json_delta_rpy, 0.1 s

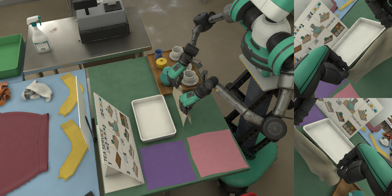R 452 -86 153, 0 1 -100, 96 26 0, 0, tips 15 34 123, 23 46 124, 4 46 124, -13 46 122, -28 49 110. L 449 91 156, 1 1 -100, -97 26 -1, 0, tips 15 -35 124, 22 -47 124, 4 -46 125, -12 -47 122, -28 -49 110. Base. Camera 778 996 1282, -10 -67 -73, -97 22 -7

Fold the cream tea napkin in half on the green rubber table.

{"left": {"position": {"x": -0.4, "y": 0.0, "z": -0.2}}}
